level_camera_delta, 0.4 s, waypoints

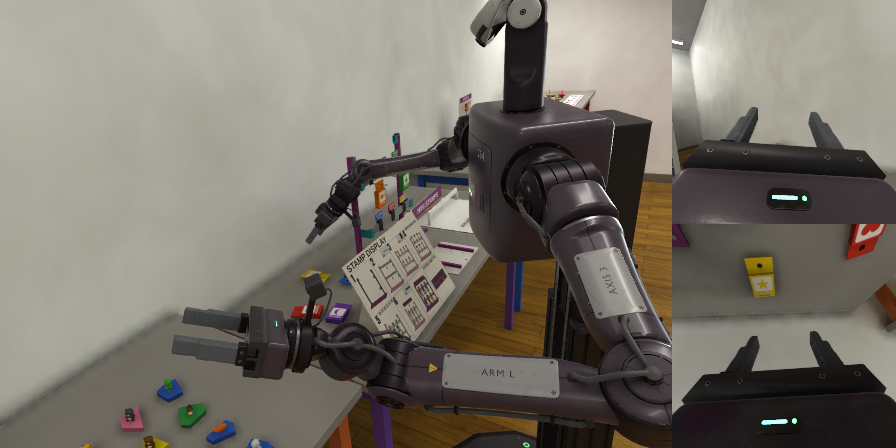R -142 617 1377, -61 77 17, -37 -9 -92, 73. L -222 318 462, -92 -37 -12, -20 17 96, 74. Base. Camera 800, -4 39 92, 99 11 0

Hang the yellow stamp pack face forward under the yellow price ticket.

R486641534501508476500 L500500499 B500500500
